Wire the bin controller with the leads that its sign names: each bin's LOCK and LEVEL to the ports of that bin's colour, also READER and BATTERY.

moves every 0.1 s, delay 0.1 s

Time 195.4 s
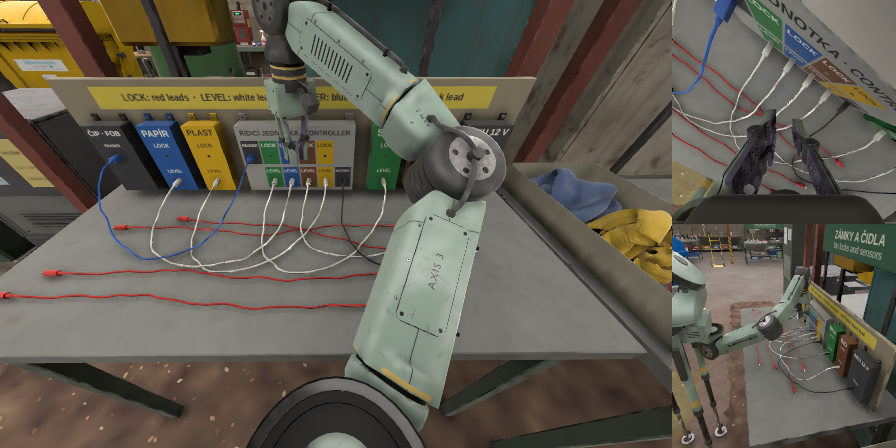C542 R473556373497600505581499559020e534538316 E500542

R446501496500485500500e462498513
R445501496500486500500e460499511
R446500496501486501500e459500510
R445500496501486501500e456500508
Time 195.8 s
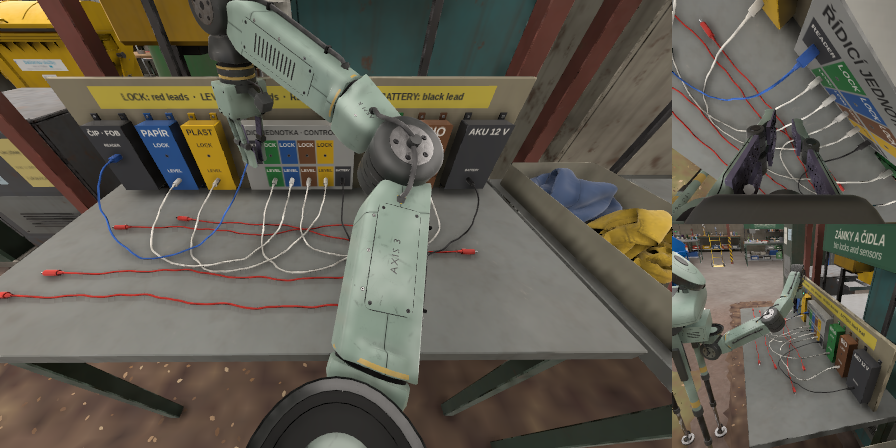C542 R449556372496600504566500575020e517537322 E500542

R447501496500486500500e454500505
R446500496500486500500e450500502
R446500496501486501500e451499498
R446500496501486501500
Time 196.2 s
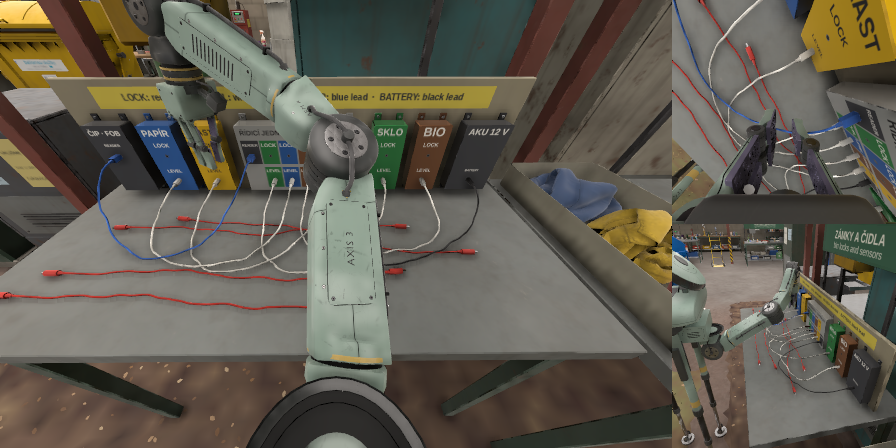C542 R425556370495600502548500588020e495537325 E500542

R445501496501485501500
R448503497501486500500
R452506497500487500500
R464515498501491501500
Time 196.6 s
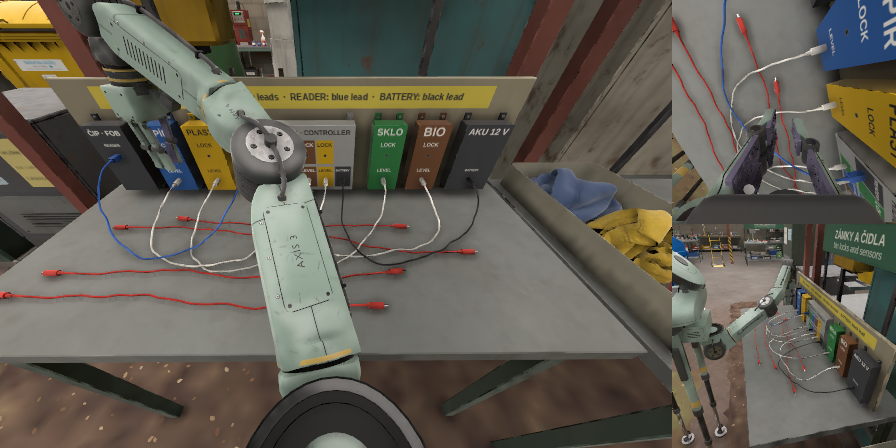C542 R401557369494600501528500596020e470538321 E500542

R476526499501494501500
R490536502e510516513
R496541501e521518518
R501538501e522518518
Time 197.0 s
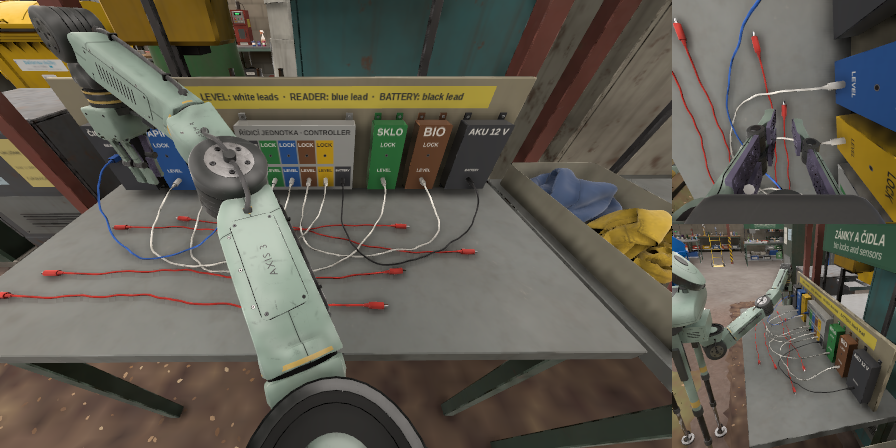C542 R390567368494600501518500598020e462543320 E500542

R501530501e516515513
R501519500
R501510500
R500503500
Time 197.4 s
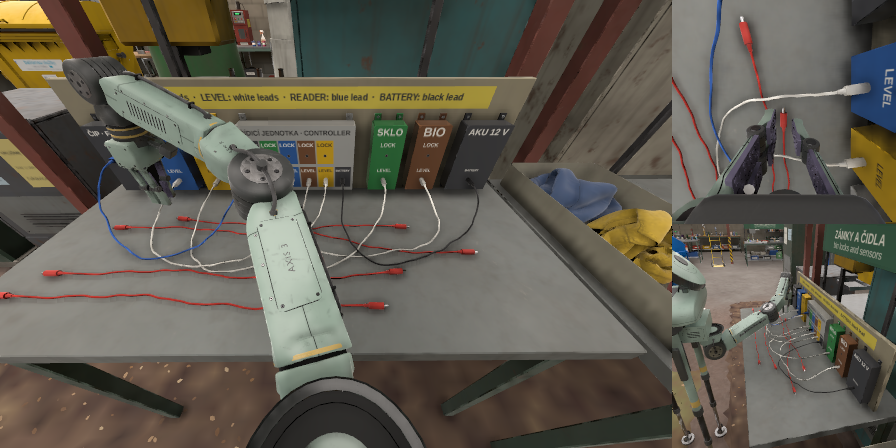C542 R390581368493600501518500598020e469549326 E500542

hold
hold
R505506499
R510514498500499500500
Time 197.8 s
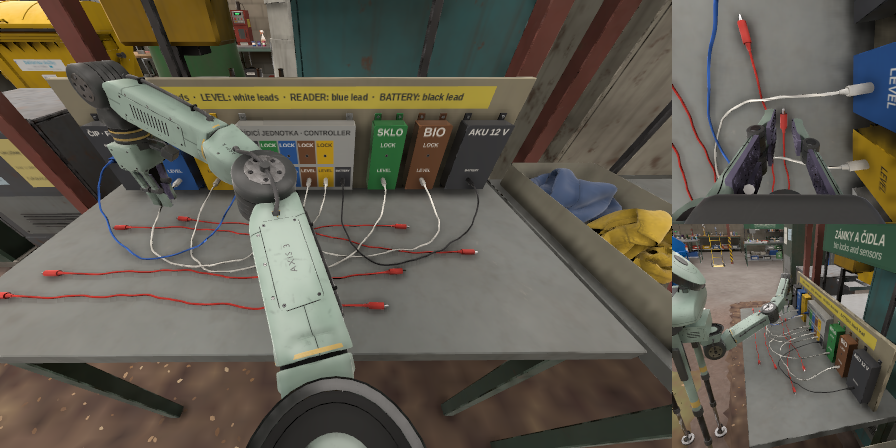C542 R390582368493600501518500598020e469550326 E500542

R515521498
R516525497
R512526498e521511508
R506522499
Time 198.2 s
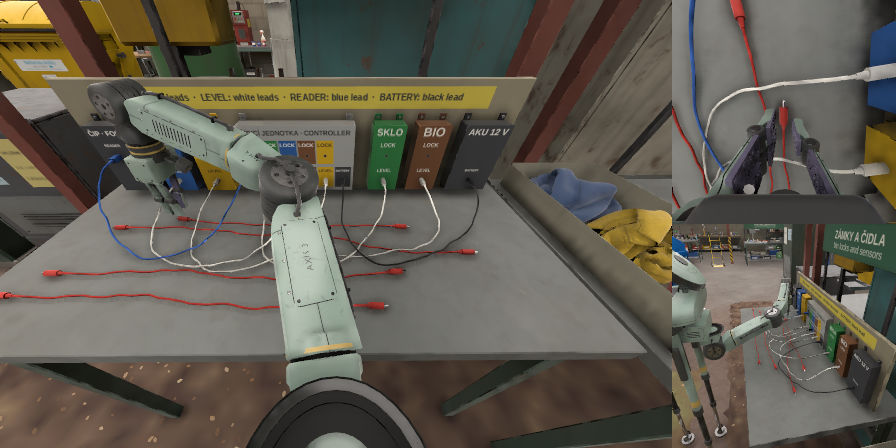C542 R396590367493600502517500598020e479555330 E500542

R501515500
R500508500
R500503500
hold
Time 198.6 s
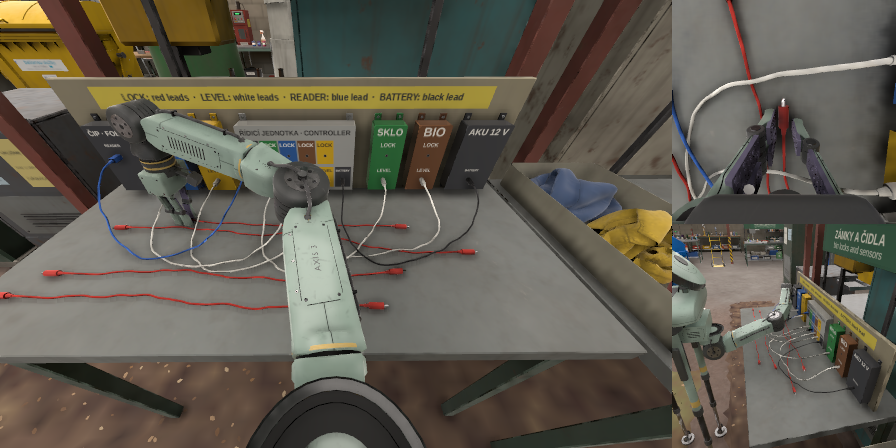C542 R397597367493600501517500598020e482557332 E500542

R500501500500499500480
hold
hold
hold
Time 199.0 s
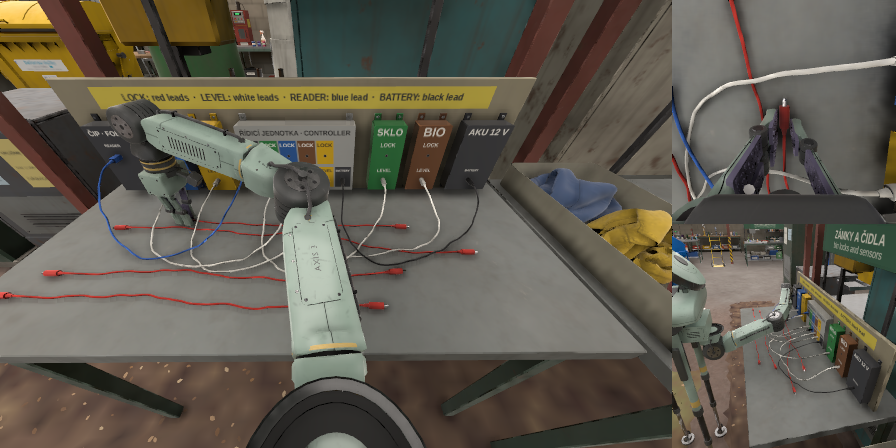C542 R397597367493600501517500599013e482558332 E500542

hold
hold
hold
hold
R501496500
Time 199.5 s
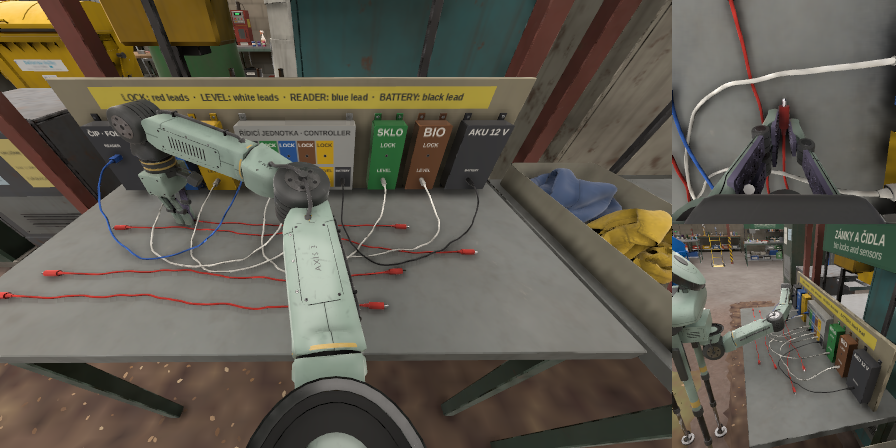C542 R397597367493600501517500599011e482558332 E500542

R502489500500501500500
R505476499500504500500
R509465499500508500500
R512457500500512500500e503475492
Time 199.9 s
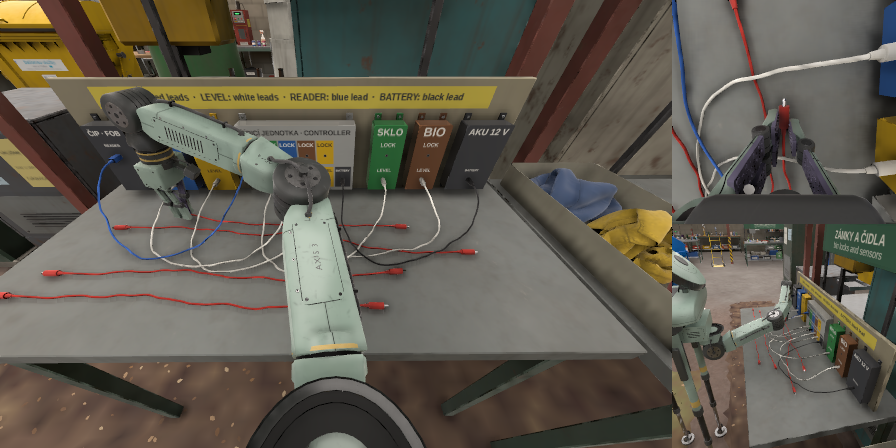C542 R399590367493600501521500598011e482555331 E500542

R514454502500516500500e502472491
R515453502500518499500e501474489
R517455502500518500500
R520459503500518500500
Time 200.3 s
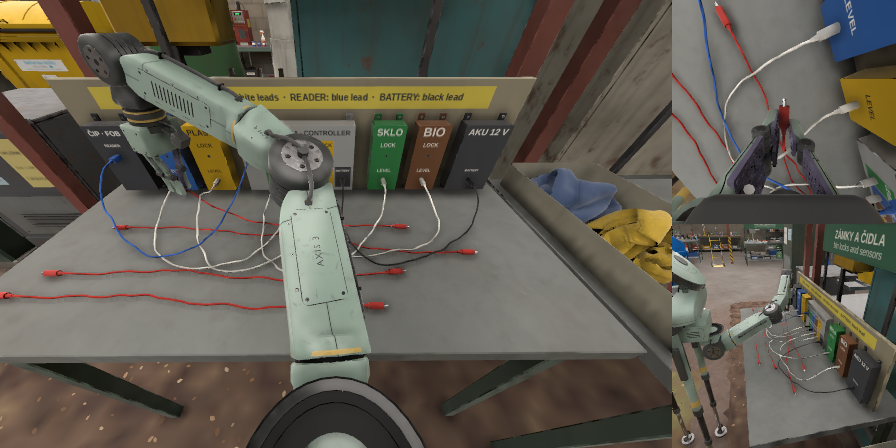C542 R405570367494600503544500590011e483544328 E500542

R525465504500518500500
R533477505500518499500
R540485507500518499500e530489497
R544487508500518500500e534490496
